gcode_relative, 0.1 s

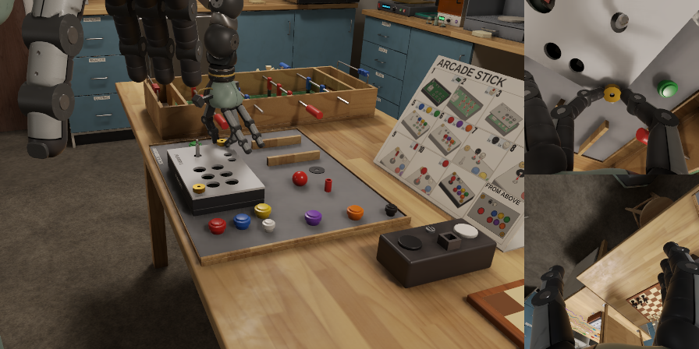R 493 -265 417, 0 0 -100, 0 100 0, 126, tips 0 -75 145, 23 74 147, 0 74 147, -23 74 147. L 317 491 74, -1 0 -100, -91 41 1, 19, tips 0 20 145, 23 -98 133, 0 -16 146, -23 -100 132. Base. Camera 655 -545 507, -20 88 -44, 97 23 2

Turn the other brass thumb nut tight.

T2 G91 G1 X0.0 Y0.0 Z0.0 A0.0 B0.0 C-1.7 S3.0
T2 M100 (index) 0.0 2.4 1.7
T2 M100 (ring) 0.0 3.0 2.7
